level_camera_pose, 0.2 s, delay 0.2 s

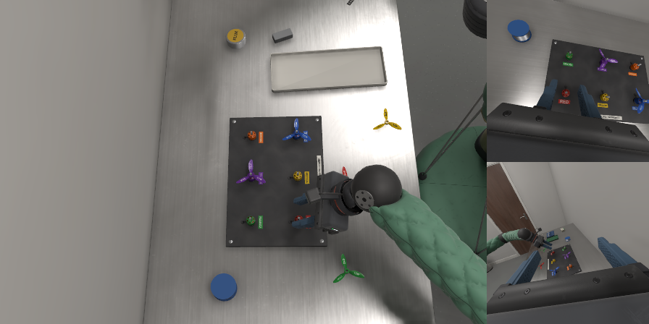R -80 850 844, -19 14 -97, -98 4 20, 110. L 33 1099 377, -64 77 7, 10 0 99, 40. Camera 1178, -7 91 41, 100 8 0
R480712461481514403402504520110 L508775344436577507510500599040

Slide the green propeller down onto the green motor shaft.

L525775326437578503505499600045
